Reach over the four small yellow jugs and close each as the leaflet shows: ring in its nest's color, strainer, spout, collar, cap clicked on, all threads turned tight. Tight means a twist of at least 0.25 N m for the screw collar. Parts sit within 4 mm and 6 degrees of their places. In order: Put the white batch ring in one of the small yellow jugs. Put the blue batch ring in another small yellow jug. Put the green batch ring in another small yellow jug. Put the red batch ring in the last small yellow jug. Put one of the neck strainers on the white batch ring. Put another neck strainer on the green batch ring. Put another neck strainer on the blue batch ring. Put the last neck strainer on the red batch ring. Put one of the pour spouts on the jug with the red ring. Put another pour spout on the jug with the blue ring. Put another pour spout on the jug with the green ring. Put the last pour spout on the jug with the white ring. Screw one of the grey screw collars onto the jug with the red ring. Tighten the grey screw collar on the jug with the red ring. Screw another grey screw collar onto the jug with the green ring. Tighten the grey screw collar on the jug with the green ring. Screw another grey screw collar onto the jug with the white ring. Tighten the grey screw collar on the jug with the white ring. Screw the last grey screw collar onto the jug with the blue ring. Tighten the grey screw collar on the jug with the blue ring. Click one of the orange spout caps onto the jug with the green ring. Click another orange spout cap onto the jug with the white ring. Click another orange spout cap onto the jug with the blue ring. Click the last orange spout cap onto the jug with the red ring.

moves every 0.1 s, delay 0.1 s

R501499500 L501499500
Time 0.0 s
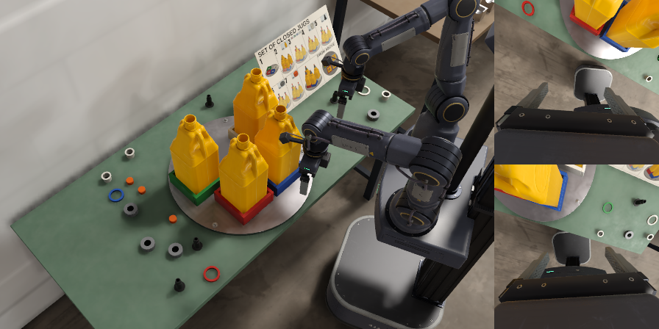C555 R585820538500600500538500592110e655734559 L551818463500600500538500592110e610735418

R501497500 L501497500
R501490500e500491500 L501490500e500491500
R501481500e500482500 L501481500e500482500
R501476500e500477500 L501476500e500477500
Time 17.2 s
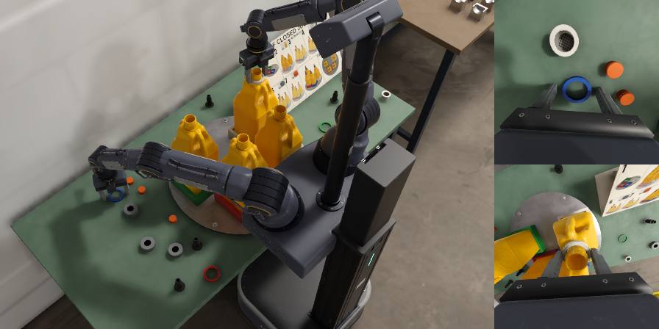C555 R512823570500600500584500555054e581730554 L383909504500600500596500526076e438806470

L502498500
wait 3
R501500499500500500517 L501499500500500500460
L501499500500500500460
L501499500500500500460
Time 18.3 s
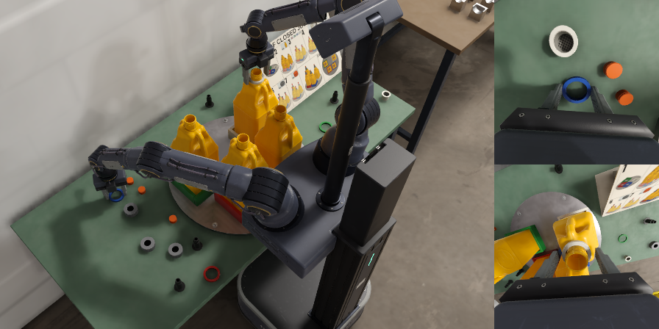C555 R512823570500600500584500555071e581730554 L383909504500600500596500526054e438806470

L501499500500500501490
hold
hold
hold
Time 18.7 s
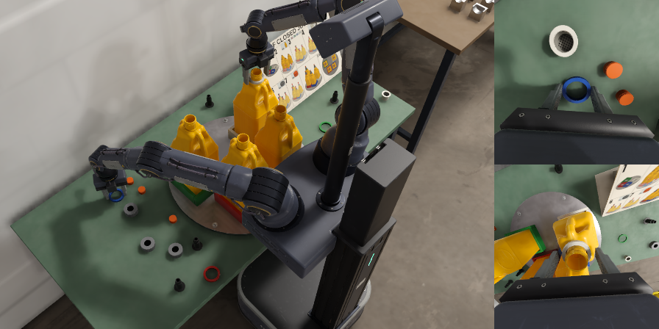C555 R512823570500600500584500555071e581730554 L383909504500600500596500526054e439806470

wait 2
R501487500 L501487499
R503475499500500500505 L502474499
R510467493 L504460500
R519468487 L509453500
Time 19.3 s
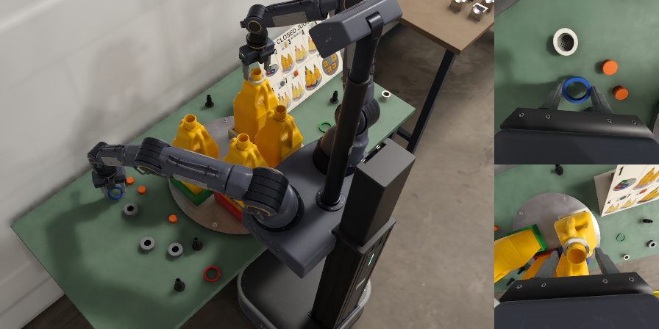C555 R513815569500600500584500555072e585728551 L383900504499600500596501526054e438796469

R532482483 L513447500
R543500482500499500500 L517445500
R548517488 L520445502
R546528495 L523445502
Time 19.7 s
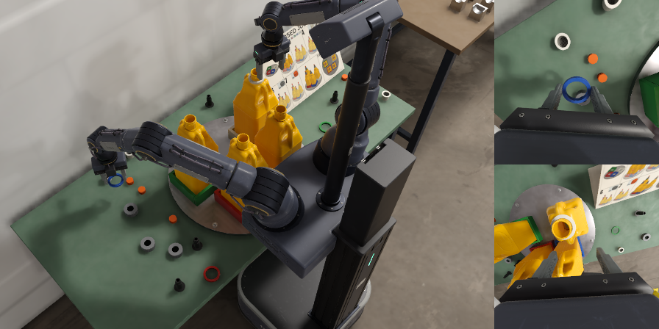C555 R529813563500600500583500556076e599725542 L389878504499600500596501526054e442775466

R542536502 L525446503
R538539507 L525448504
R537541510 L527447505
R534541511 L528449505
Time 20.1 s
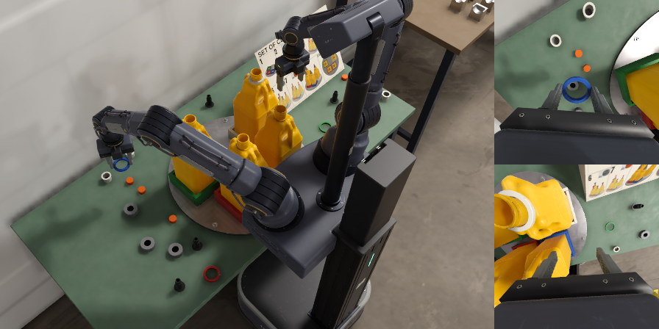C555 R545829566500600500583500555076e603725540 L400856506499600500596501526054e451756463

R533541512 L530450505
R533542514500499500500 L531449506
R532542515 L533451507
R532542515 L534452508
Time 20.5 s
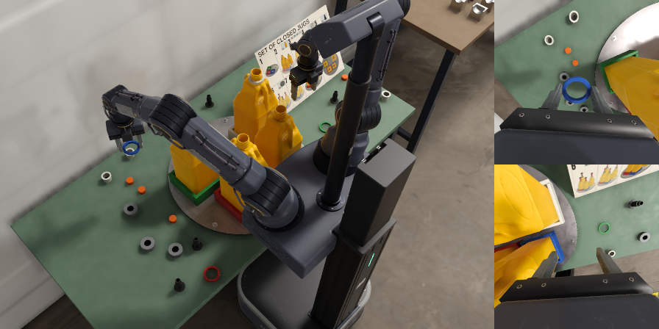C555 R558846572500600499583501556076e601727547 L412836509499600500596501526054e461743458

R532542516 L536453508
R531541517 L537455508
R530542517 L539458509
R531542517 L542459510
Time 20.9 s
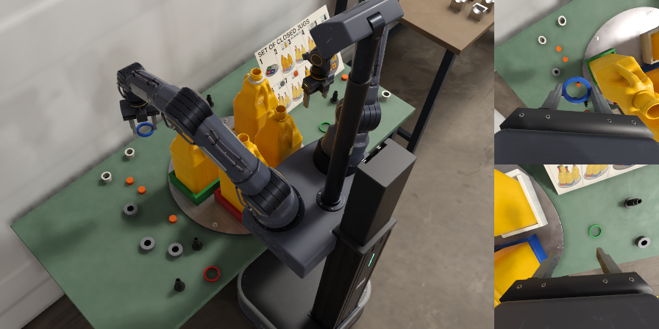C555 R570864579500600499583501556076e596734560 L427818513499600500596501526054e472733453

R530542517 L544462511
R529542516 L545464511
R523538512 L547468510
R517532509 L549470510
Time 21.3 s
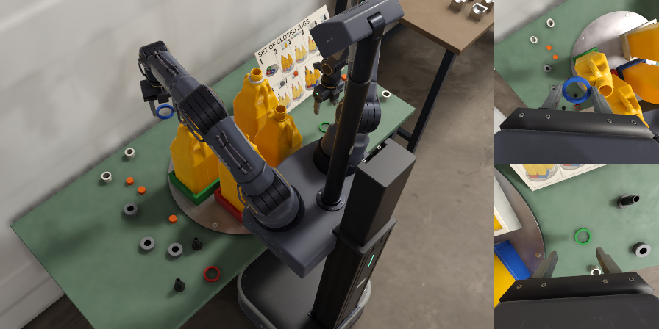C555 R582882585500600499583501556076e595747574 L445803518499600500596501527054e481728449

R509521505501499500500 L550474510
R504512502 L552477509
R501504500 L554480509
L554482508
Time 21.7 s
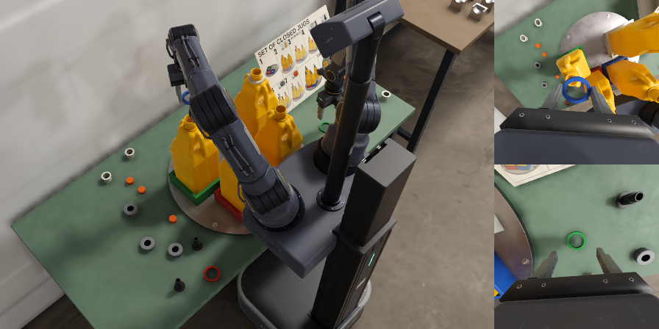C555 R584888587500600500582500557076e593752579 L467793523499600500596501526054e487725447

L555486507
L557488506
L558491505
L559493504
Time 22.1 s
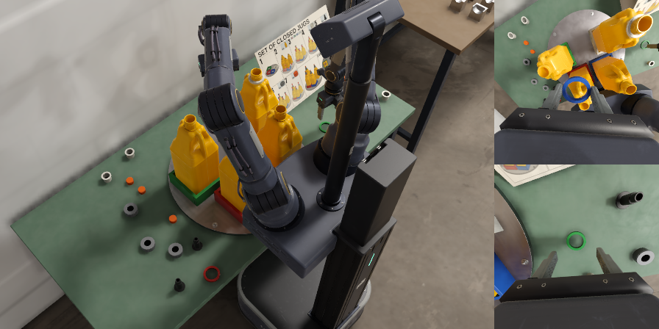C555 R584888587500600500582500557076e593752579 L490788526499600500596501526054e491723448

L557496503
L558498502
L558500501
L556501500
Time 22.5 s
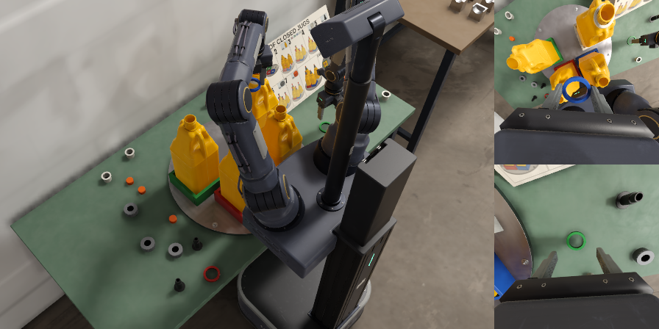C555 R584888587500600500582500557076e593752579 L514787528499600500596501526054e496722452

L549502499
L538503498
L525503498
L514503498
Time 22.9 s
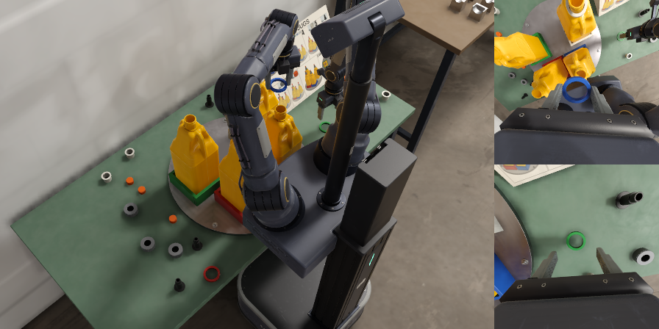C555 R584888587500600500582500557076e593752579 L531789528499600500596501526054e500722456

hold
L501500498
hold
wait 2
L499500498
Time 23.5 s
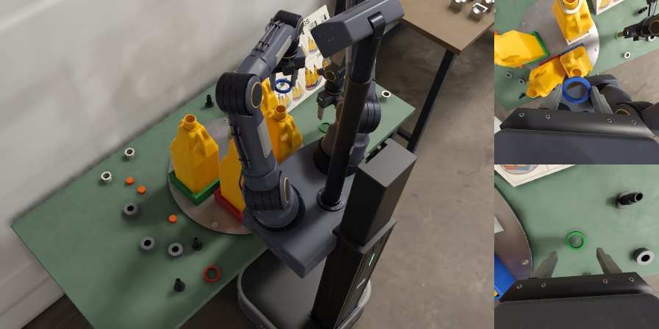C555 R584888587500600500582500557076e593752579 L532789528500600500596500526054e500722457

R499499498 L498500497
hold
R499499498
hold
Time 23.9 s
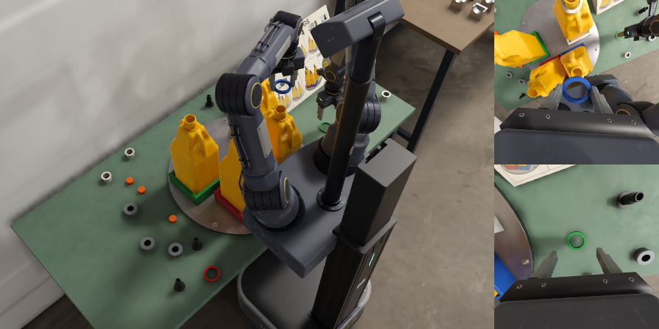C555 R584888587500600500582500557076e593752579 L531789528500600500596500526054e500722456

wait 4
R500514498 L500518499
R500529498 L501536500
R500542498 L500546500
R501542499 L500541499
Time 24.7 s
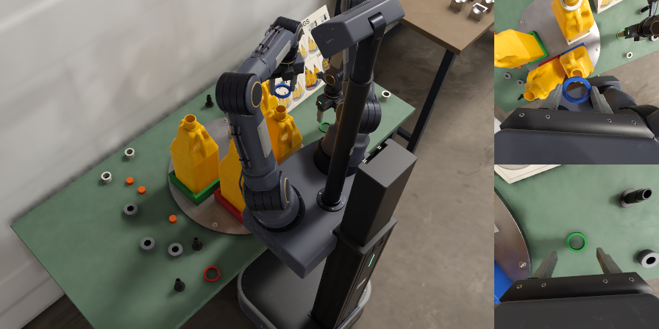C555 R584899587500600500582500557076e586762585 L531801528499600499596501526054e500723459

R501534498 L500534498
R500520499 L500526498
R499508499 L500521498e496504509
R500502499 L500519498e496504509
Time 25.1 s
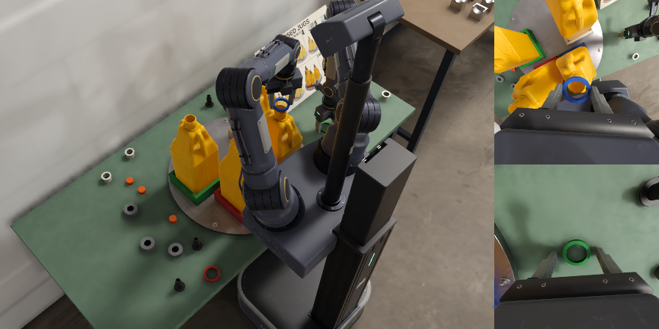C555 R584909586500600500582500557076e580772590 L531813528499600500596501526054e500724463

L500518499e498503508
L500517498e501502508
L500515498
L500511498
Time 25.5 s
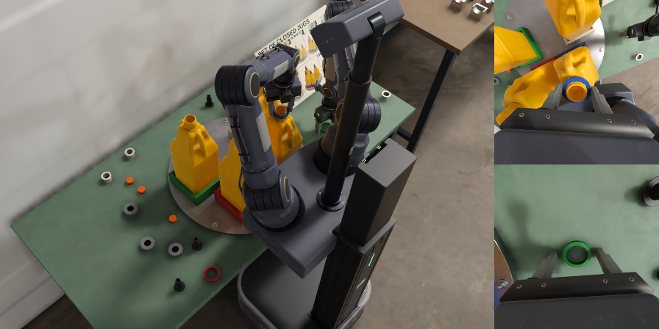C555 R584909586500600500582500557076e580772590 L531820528500600500596500526054e499725467

L500506499
hold
hold
R500499499500500500460 L500499499500500500517
R500499499500500500460
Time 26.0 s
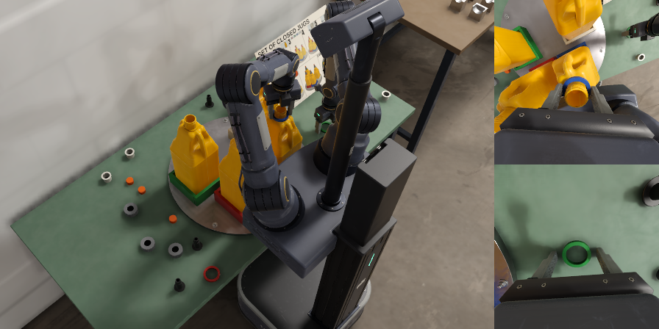C555 R584909586500600500582500557076e580772590 L531823528500600500596500526054e500725468

R500499499500500500460
R500499499500500500460
R500499499501500500460
R500499499501500500490
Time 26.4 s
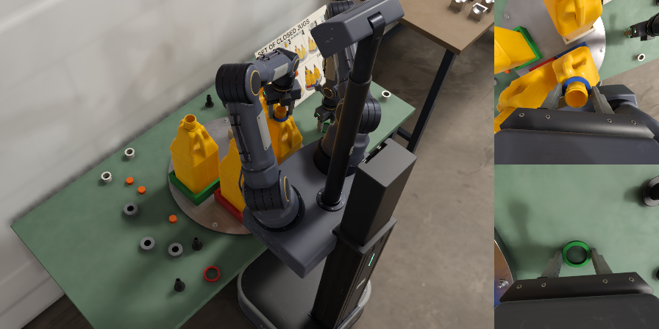C555 R584909586500600500582500557054e580772589 L531823528500600500596500526070e500725468

R500499499500500500490
R500499499500500500490 L500500498
hold
hold
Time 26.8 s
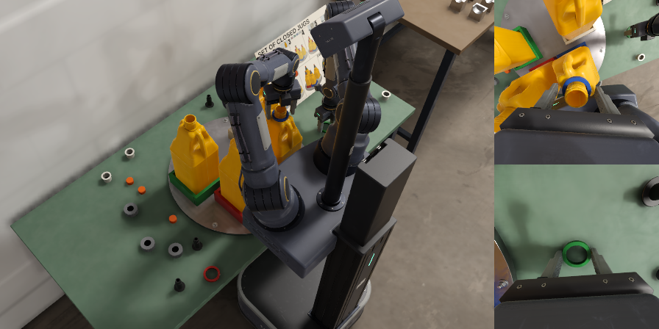C555 R584909586500600500582500557054e579772589 L531823528500600500596501526071e500725468

hold
hold
hold
R499488499 L500487498500497499500
R499475498 L499475498499493499505
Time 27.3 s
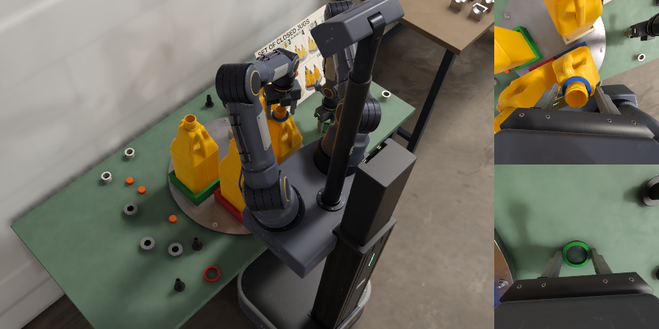C555 R584908587500600500582500557054e580771589 L531821528500600499596500528071e499725467

R496462495 L493465495498490499500
R492454493 L485462490498488499500
R486449490 L470468484498488499500
R483448487e518453466 L456479479498488499500
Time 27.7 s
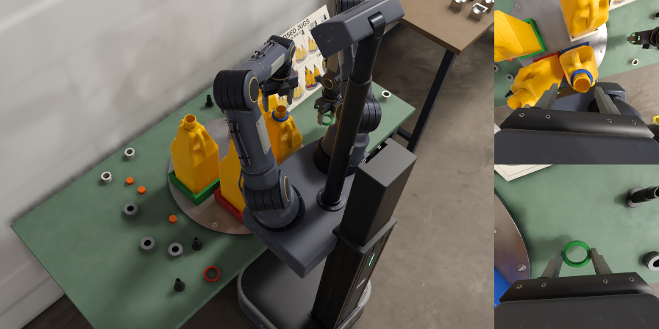C555 R581890584500600501582500557054e585753579 L525807525502600497591499542076e497723457

R480449484e519457463 L447490475497488499500
R478450484 L446497475497488499500
R476452483 L447502475497488499500
R475452482 L447506475498488499500
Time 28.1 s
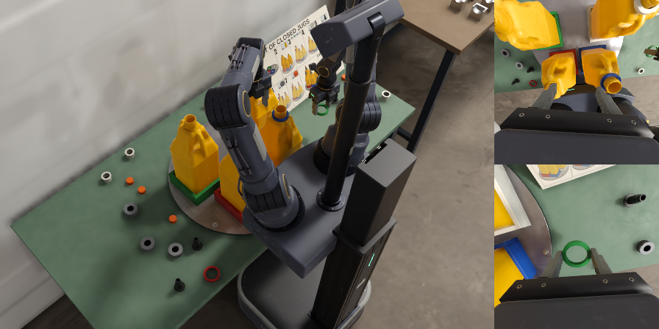C555 R572870578500600501582500557054e592737563 L504805515505600494582499557076e493723444

R474453481 L448511473498488499500
R473454481 L451515472498488499500
R471455481 L455520470498488499500
R469457481 L460524468498488499500
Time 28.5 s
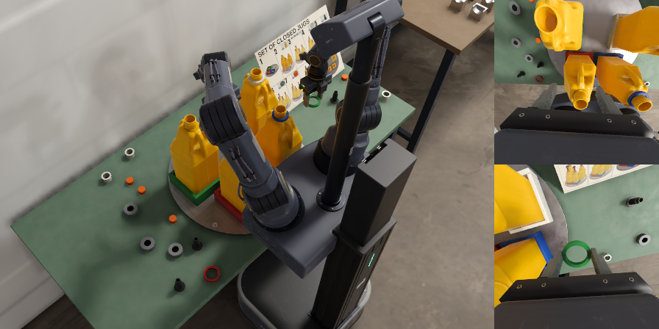C555 R561851571500600501582500557054e599727547 L483811504508599492571499570076e491723437

R467458480 L465530464498488499500
R466459479 L471533462498488498500
R465461479 L477536460498488498500
R462462479 L482538459498488498500
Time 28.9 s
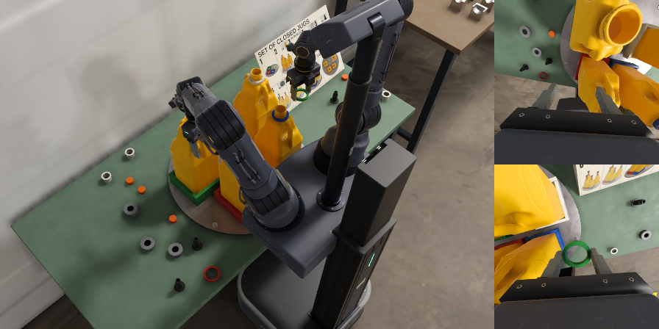C555 R548834562500600501582500557054e603725539 L471825489513599491558499582076e490724434

R460465478 L488539458499488499500
R459467478 L493540458499488499500
R458471478 L497539458499489498500
R455473477 L499540457498489498500
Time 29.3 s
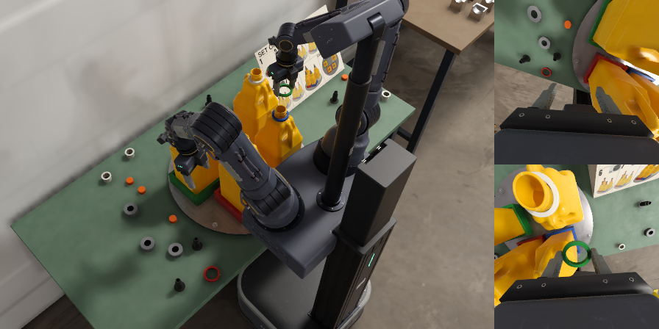C555 R531820554500600501582500557054e599724540 L467841472517598492543499590076e487725434

R454476477 L501540457499488498500
R453478477 L504540458499488498500
R454481478 L506539459499488498500
R453482477 L507539458499489498500
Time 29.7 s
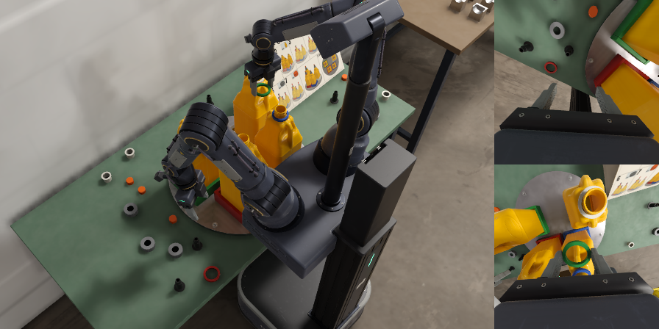C555 R509810543500600500582500557054e585725543 L469860452523597495525500597076e478729437

R453483477 L507539458499492499500
R453483477 L508539459
R452482477 L509541458
R453482477 L509540460500499500500
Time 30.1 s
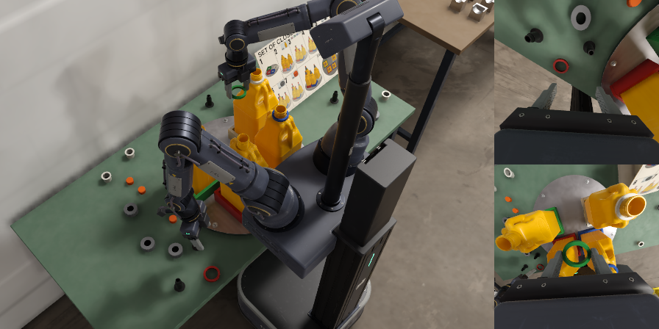C555 R492804535500600500582500557054e568728543 L471875437524597495520500598076e462740437

R454482477 L508535466
R455481477 L507528475500499501500
R456479478 L505518486
R456478478 L503511493
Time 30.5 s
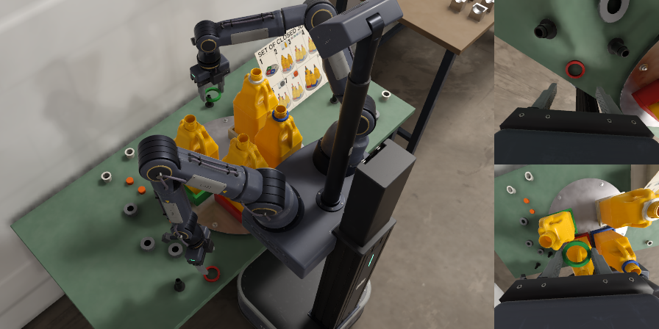C555 R472796525500600500582499557054e549734537 L474888426524597496519499598076e451753430

R462481480 L501504498
R470485484
R482490490
R491495494
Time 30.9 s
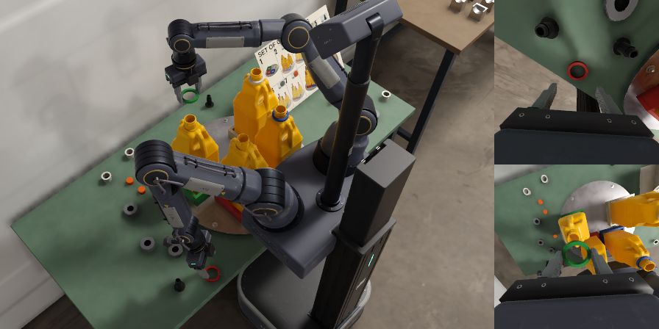C555 R459790518500600500582500557054e536741529 L474889426523597496519500598076e450754430

R498498498
hold
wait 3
R503499501 L502499501
L502499502
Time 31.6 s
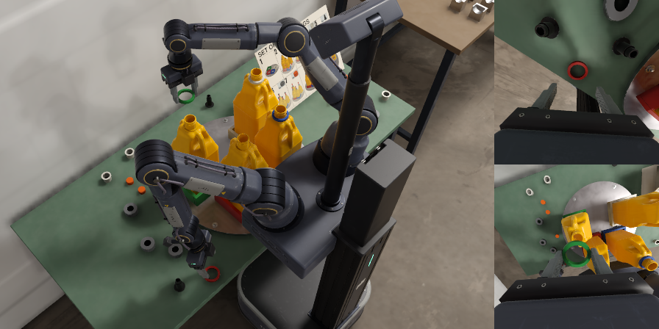C555 R458789517500600500582500557054e535741529 L474889426523597496519500598076e450754430

hold
hold
hold
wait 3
R503518500e500502508 L502514499
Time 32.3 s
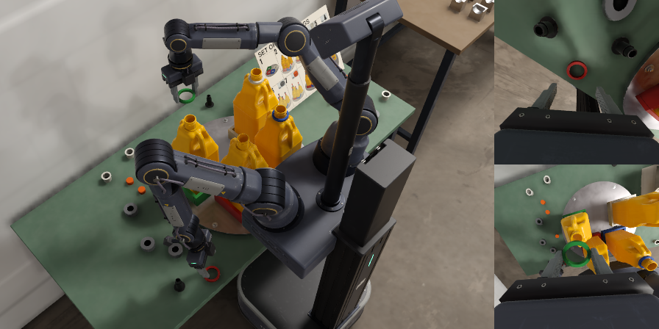C555 R458789517500600500582500557054e535741529 L474889426523597496519500598076e450754431

R504536500 L503529499
R503545500 L503541500
R502540500 L502542500
R502534500 L502534500500499500500
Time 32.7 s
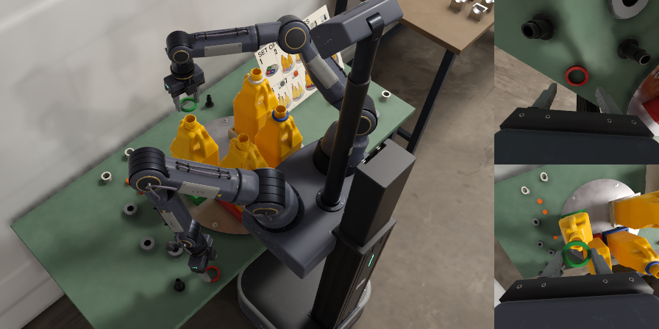C555 R459803517500600500582500557054e536742533 L475901426524597496519500598076e440771432

R502527500 L501521500
R502521500 L501509500
R502499500 L501499500
hold
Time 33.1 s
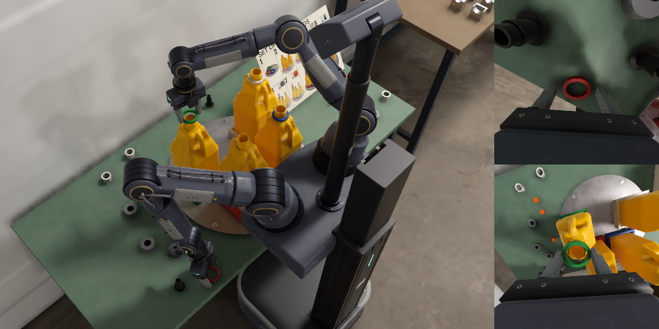C555 R459814517500600500582500557054e535743534 L475908426524597496518500598076e438777433

hold
hold
hold
R502500500
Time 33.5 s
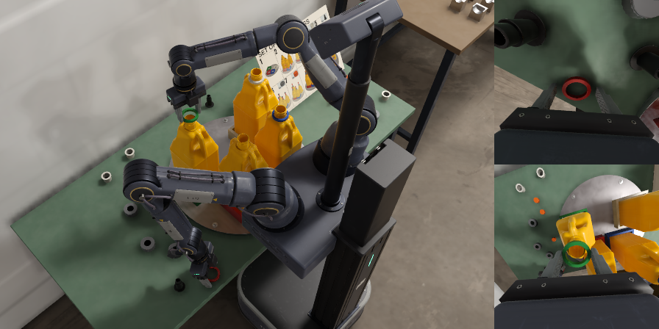C555 R459812517500600500582500557054e535743533 L475909426524597496518500598076e438777432

R502503500
R501507500
R501511500
R501513500
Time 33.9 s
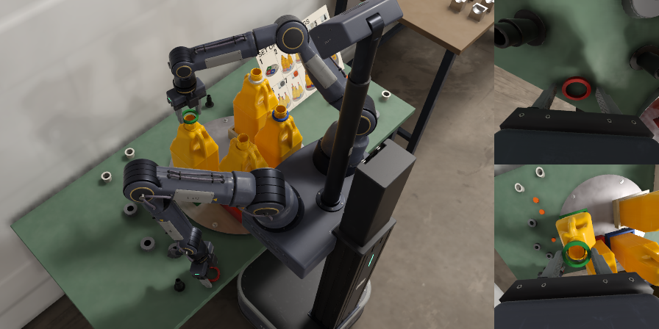C555 R459815517500600500582500557054e535743534 L475909426524597496518500598076e438777432

R502515500
R502516500
R502514500
R501511500
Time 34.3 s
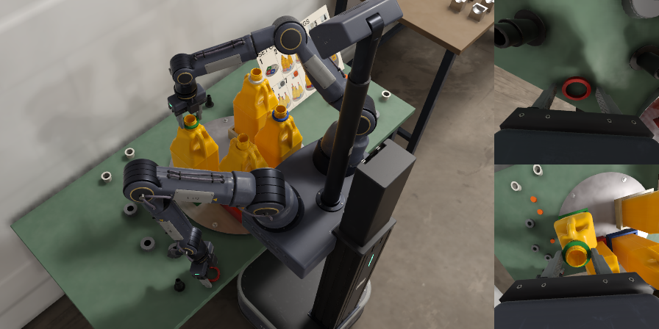C555 R459821517500600500582500557054e534745534 L475909426524597496518500598076e438777432

R502506500
hold
hold
R501499500
R501499500500500500517 L501499500500500500460
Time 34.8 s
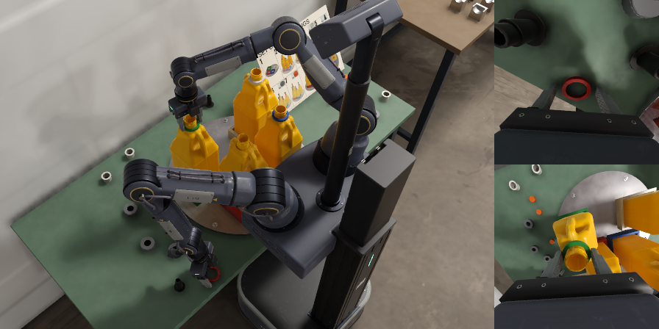C555 R459823517500600500582500557054e533745534 L475909426524597496518500598076e438777432

L501499500500500500460
L501500500500500500460
hold
L501499500500500500460
L501499500500500500490
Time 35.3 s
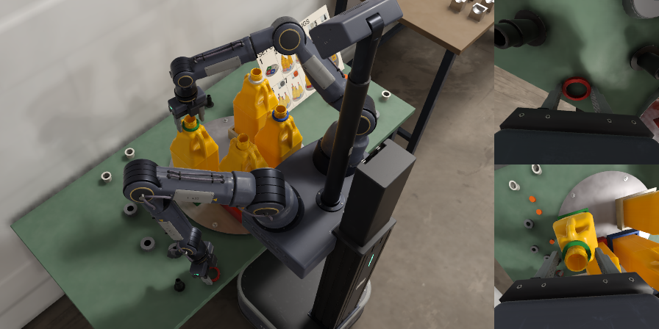C555 R459823517500600500582500557071e533745534 L475909426524597496518500598054e438777432

L501499500500500500490
L501499500500500500490
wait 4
R502488500 L502488500
R502475500500501500485 L501475501
R506461501500502501500 L499462506500501501500
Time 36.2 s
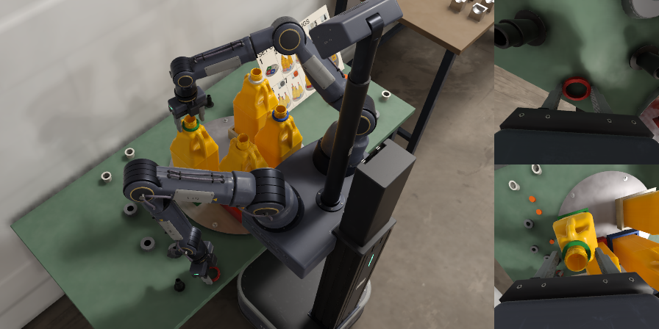C555 R459820517500600500582500557071e534744534 L475906426524597496518500598054e440772432

R513458504500503501500 L497456512
R529468512500503500500 L496450520499501500500
R543486519500503499500 L496449524
R551501523e544480520 L497448528500501500500
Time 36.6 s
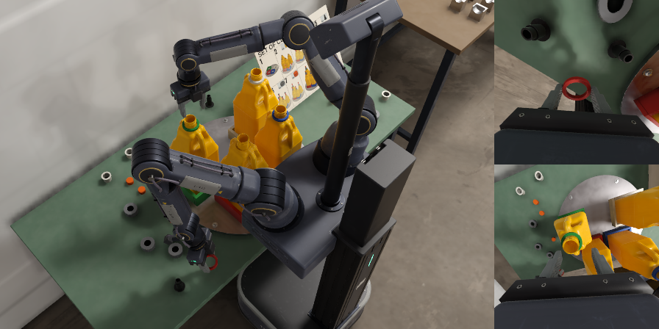C555 R469806522500600500585500553056e545736536 L473885433524597495519501598054e453750438

R553509524500502500500 L498447530
R552515523500502500500 L500449530500501499500
R549516523500503500500 L501450530500502499500
R549518524500503500500 L503450531500504499500
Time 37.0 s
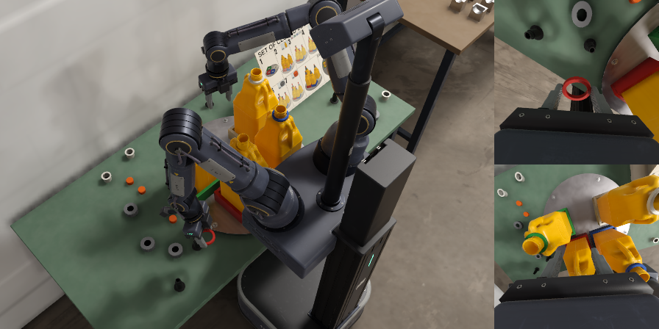C555 R487810531499600500586500551056e564729543 L472866444524597495521500598054e475731438

R549520525500503500500 L505450532500507500500
R549521525 L507451532500509500500
R548521525500502499500 L508450532500510500500
R547521525500503499500 L511451532500509499500
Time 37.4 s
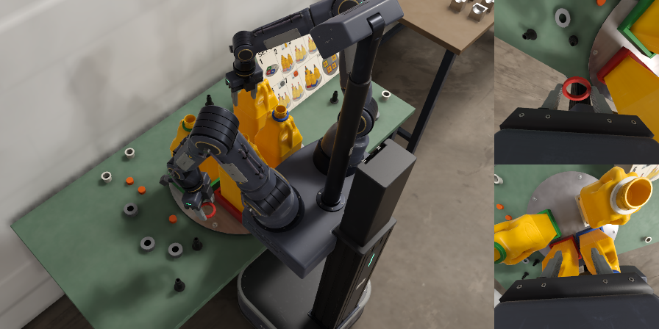C555 R507819541499600500588501548056e580726545 L474846457522597492531500595054e492724427

R546521525500503500500 L513452532500509499500
R548522526500502500500 L516452533500510499500
R548521526500502500500 L519453532500510500500
R548522526500503500500 L522453531500509500500
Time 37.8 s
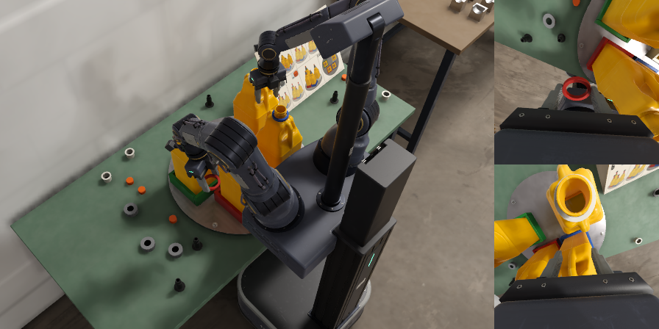C555 R526828552500600500589500545056e592725544 L479826470522597489544500590054e498724420

R546521525 L524455530500509499500
R546522526500502499500 L525455531500509499500
R546522527500503499500 L527456532500510499500
R547522527501503500500 L529457531500510499500
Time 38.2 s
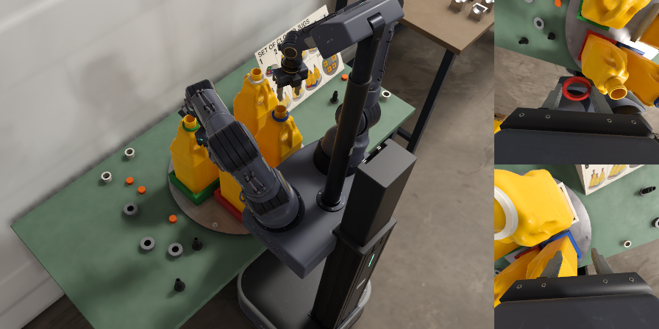C555 R545838563500600499591500542056e599725543 L488807483520597486555501584054e497724421

R547521526501502500500 L529459530500509499500
R546520525501502500500 L525465526500509500500
R546521527500503499500 L520472523500509500500
R546521527500503499500 L513483515500507499500
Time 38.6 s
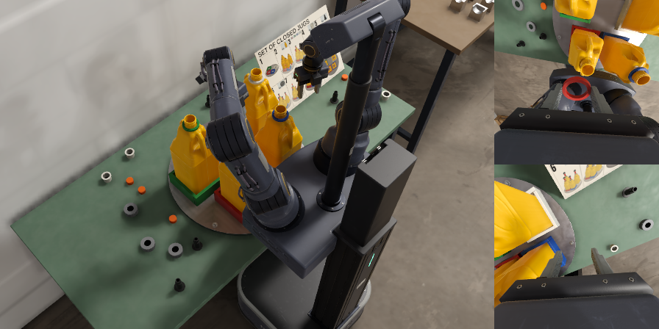C555 R563847575499600500592501538056e602727545 L499792494518597484566501575054e496723428

R546521528 L507492509
R545520526501502500500 L503498503
R546520526501503500500
R547520526501503500500
